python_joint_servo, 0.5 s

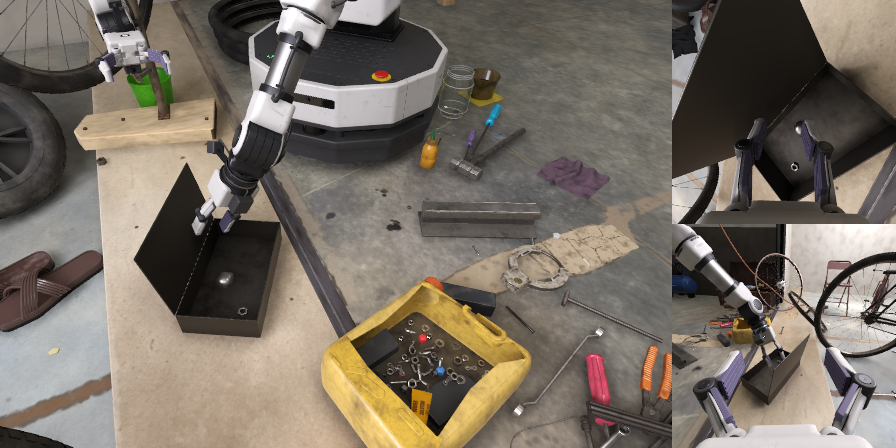R joints 121 35 118 99 -69 -9, 552 -226 354, 63 78 -7, 78 -62 7, 96. L joints 97 -18 57 56 -31 26, 680 -29 135, 17 -47 -87, -77 48 -42, 45. Torso joints 28. Camera 1151 399 713, -68 -25 -69, -36 93 2
right.servo_j([2.111, 0.611, 2.065, 1.732, -1.210, -0.161])
right.gripper.move(0.096)
left.servo_j([1.686, -0.310, 0.999, 0.969, -0.543, 0.448])
left.gripper.move(0.045)
torso.move(0.028)

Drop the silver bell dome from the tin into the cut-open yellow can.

left.servo_j([1.597, -0.337, 0.866, 0.504, -0.458, 0.276])
